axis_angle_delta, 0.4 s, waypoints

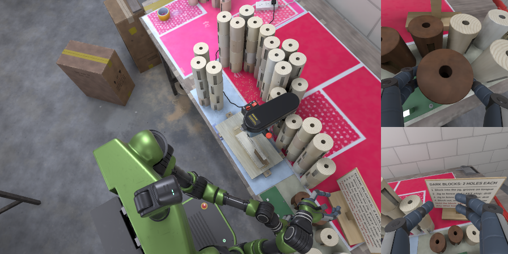R 587 -249 1148, 89 -15 -42, -17 -99 0, 40, tips 0 -29 145, 12 28 146, -12 28 146. L 482 -279 817, 62 -32 -71, -46 -89 0, 74, tips 0 46 145, 12 -46 146, -12 -45 146. Base. Camera 153 -191 2319, 10 41 -91, 86 -49 -13

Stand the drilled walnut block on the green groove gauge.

right position: 0.0 0.0 0.0; gripper: 4.0; thumb: 0.0 0.0 0.0; index: 0.0 0.0 0.0; middle: 0.0 0.0 0.0
left position: 0.0 0.0 -0.1; rotation: 0.60 -0.70 -0.39 0.1; gripper: 7.8; thumb: 0.0 0.3 0.0; index: 0.0 -0.3 0.0; middle: 0.0 -0.3 0.0
base: 0.0 0.0 0.0
